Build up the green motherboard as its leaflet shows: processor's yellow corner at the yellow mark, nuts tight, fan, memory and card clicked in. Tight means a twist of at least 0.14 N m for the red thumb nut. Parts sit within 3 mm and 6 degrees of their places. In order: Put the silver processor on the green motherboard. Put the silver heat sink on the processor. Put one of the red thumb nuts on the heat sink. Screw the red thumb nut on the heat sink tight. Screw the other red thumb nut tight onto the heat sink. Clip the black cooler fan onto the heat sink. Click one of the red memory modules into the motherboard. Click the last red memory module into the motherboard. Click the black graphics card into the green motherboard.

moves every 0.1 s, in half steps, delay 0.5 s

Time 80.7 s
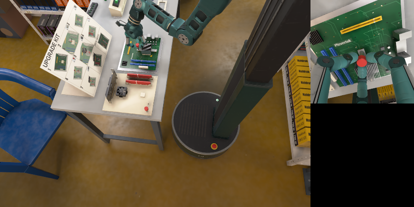C565 R459725443500600501578499563018t500482652i515509651m485509652e524674411

R500498498502614502500t500505498i495497498m507496497
R500498498502614502500t500506497i493496497m508495496
R500498500502612502500t500505498i494496497m506496497
R500498500502612500500t500502499i498499499m502499499
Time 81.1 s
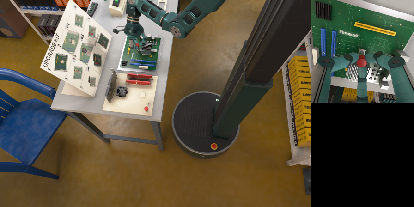C565 R458726443501600500548499587015t500483651i513508650m486508651e517669417

R500498500502596502500t500499500i501500500m499500500
R498498500502520502500
R500500500500438500500
R500500502500398498500
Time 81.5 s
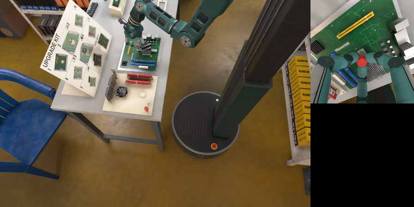C565 R459725443501600500597499524015t500483651i513508651m487508651e526675409

R500502502498388500500
R500500500498386500500
R500500500498386500500t500498501i500500501m498501501
R500500500498388500500t500500501m501500500
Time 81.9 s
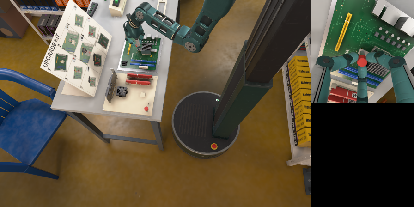C565 R459725443501600501599499486018t500482651i515509651m485508651e530677404

R500498500498404498500t500504499i495497498m505497498
R498498500498480498500t500509496i490494495m511494495
R500500500500562500500t500509496i489494494m511494495
R502500498500604500500
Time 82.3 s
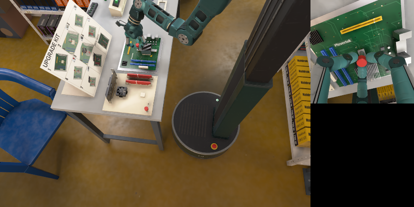C565 R459725443500600501578499563018t500482652i515509651m485509651e524674411

R500498498500612500500m510494495
R500500498500612502500
R500500498502612502500t500506497i493496496m507496496
R500500498502612500500t500502499i498499499m503498499
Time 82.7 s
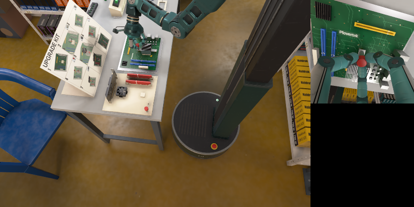C565 R458725443501600501549499587015t500483651i513507651m486508651e517669417

R498498500502596500500t500499500i501500500m499500500
R498498500502522502500t500499500m499501500
R500500500502440500500t500499500
R500502502500396500500
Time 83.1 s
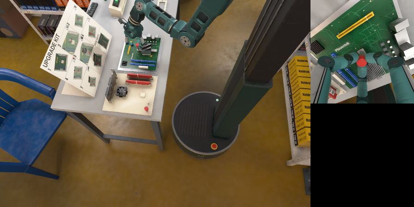C565 R459725443501600500597499524015t500483652i513508651m487508651e526675409

R500502502500386500500
R498500502500386500500
R498498500498388500500t500501501i499500501m501500501
R500498500498388498500t500503501i498499501m498501501
